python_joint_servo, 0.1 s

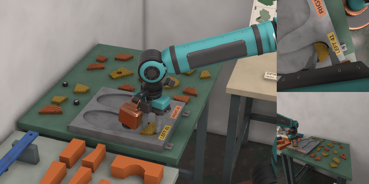R joints -26 -15 121 0 74 -57, 450 194 45, 0 0 -100, -99 11 0, 38. Camera -86 1304 930, 40 -76 -52, -89 -46 -1
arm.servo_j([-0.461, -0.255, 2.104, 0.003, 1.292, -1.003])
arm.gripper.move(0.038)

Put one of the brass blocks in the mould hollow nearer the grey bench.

arm.servo_j([-0.466, -0.261, 2.114, 0.003, 1.287, -0.998])
arm.gripper.move(0.000)
